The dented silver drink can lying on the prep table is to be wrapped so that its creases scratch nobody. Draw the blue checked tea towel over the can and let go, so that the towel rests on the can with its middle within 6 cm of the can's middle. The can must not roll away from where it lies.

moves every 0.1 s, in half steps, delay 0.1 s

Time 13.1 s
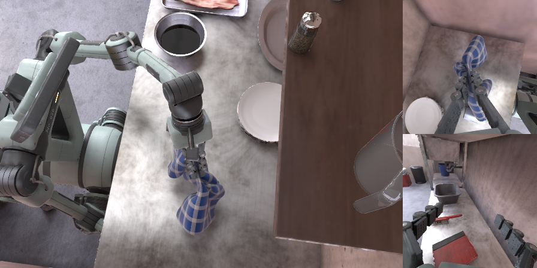C570 R518840306546530583585510449116e420845297 L510717307513590460405500468006e464716386

hold
hold
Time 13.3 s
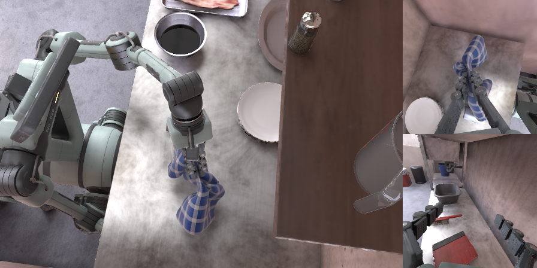C570 R518840306546530583585510449116e420845297 L510717307514590460405500468006e464716386

hold
L497494520502498499500
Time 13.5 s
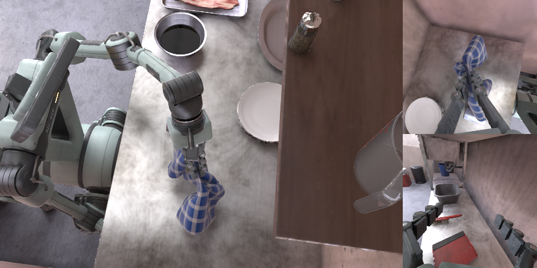C570 R518840306546530583585510449116e420845297 L510717307514590460405500468006e464716386

L493490543
L489484566503498501500
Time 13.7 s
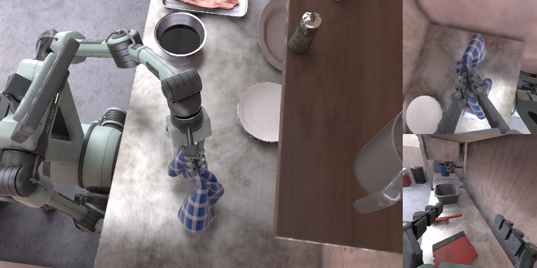C570 R518840306546530583585510449116e420845297 L509716310514591461406500467006e464716387

L487480580503498503500e519492574
L485478589503498503500e508480589
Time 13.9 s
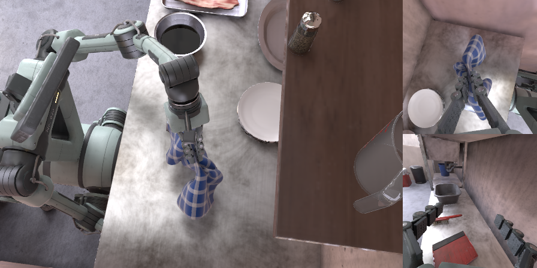C570 R518840306546530583585510449116e420845297 L508714318514591461406500466006e468716395

L484478594503496503500e495472594
L484478594505496502500e483470592
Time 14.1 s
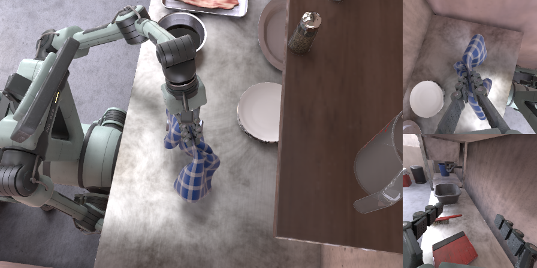C570 R518840306546530583585510449116e420845297 L507712328514592462406500465006e469714405

L482478594505496502500e478468588
L482484594505496502500e475474586
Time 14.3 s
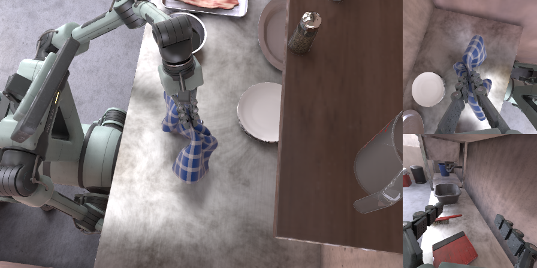C570 R518840306546530583585510449116e420845297 L505710339515592464407501463006e467711415

L485496589e479486581
L490522570503498503500e494508575
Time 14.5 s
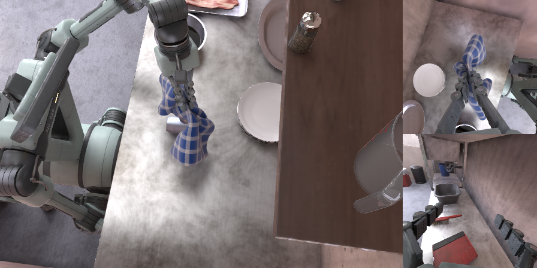C570 R518840306546530583585510449116e420845297 L503709349515593466408501462006e465708425

L493548550e506526566
L497566525e512534555
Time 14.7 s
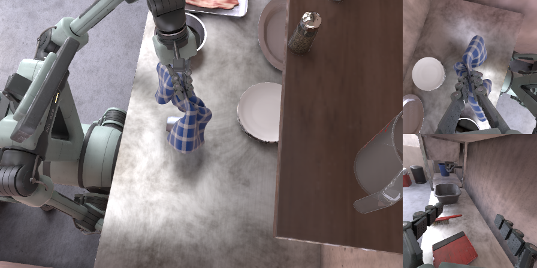C570 R518840306546530583585510449116e420845297 L502712356515593466408500461006e464708434

L499572509
L499574503
